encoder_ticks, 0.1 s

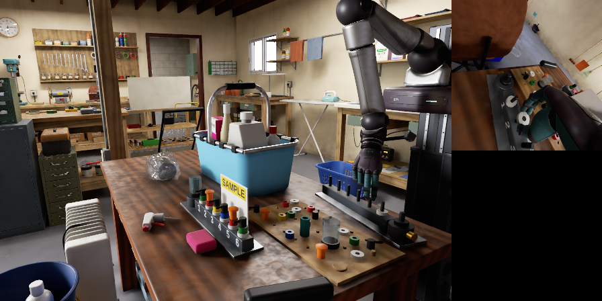R joints 7 68 5 127 -23 -48 -17, 384 72 87, 0 0 -100, 85 53 0, 23, tips 15 24 125, 23 60 126, 7 62 125, -10 43 56, -22 42 51. Torso joints 845. Base. Camera 1165 652 435, -44 -87 -22, -89 45 -3
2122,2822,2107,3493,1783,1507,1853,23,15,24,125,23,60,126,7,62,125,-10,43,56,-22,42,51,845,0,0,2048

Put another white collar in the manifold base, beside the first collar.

2119,2860,2103,3469,1786,1493,1847,7,16,36,123,23,54,124,6,57,123,-10,42,56,-21,42,51,845,0,0,2048
